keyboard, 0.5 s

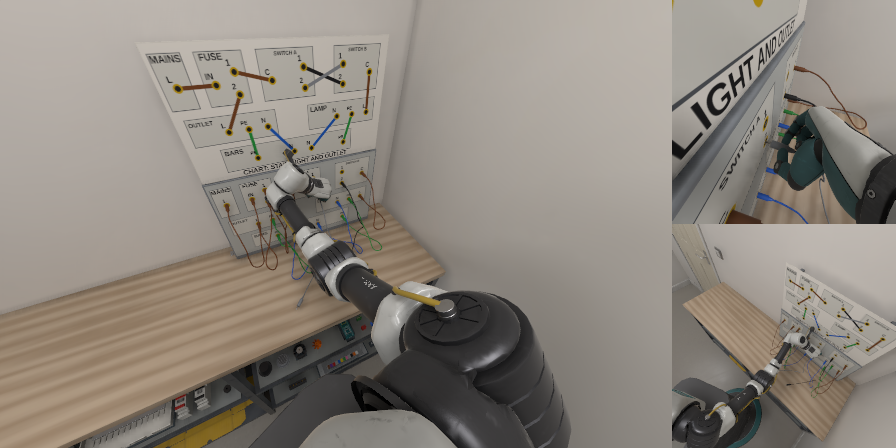R -73 509 707, -17 88 44, 93 0 37, 0, tips 18 35 107, 19 55 108, 7 46 63, -10 43 56, -22 42 51. Base. Head -44 43. Camera 750, 0 68 73, 100 0 0

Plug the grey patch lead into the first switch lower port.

> a4 r1 w7 i1 x1 thumb 0 3 -3 index 1 -3 -3
